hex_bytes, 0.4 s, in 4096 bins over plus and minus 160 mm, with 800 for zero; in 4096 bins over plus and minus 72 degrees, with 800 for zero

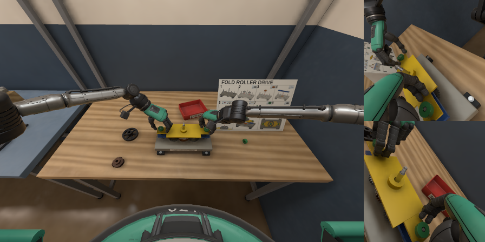R 124 479 372, 1 100 -1, -52 1 86, 39, tips 14 20 124, 24 74 125, 6 73 125, -10 41 62, -22 40 56. L -106 480 374, 1 100 0, -98 0 18, 43, tips 16 -19 124, 24 -79 125, 6 -76 125, -10 -41 62, -22 -39 56. Base. Head 0 47. Camera 605, 0 75 66, 100 0 0

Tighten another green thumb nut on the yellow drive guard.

7F27EE7437FB7ED80F99180080080080080080080080080080080081B7FB7F88128048197337F38027E494D80080080080184D80E80080580C8017FD81780580C81F800800800800800
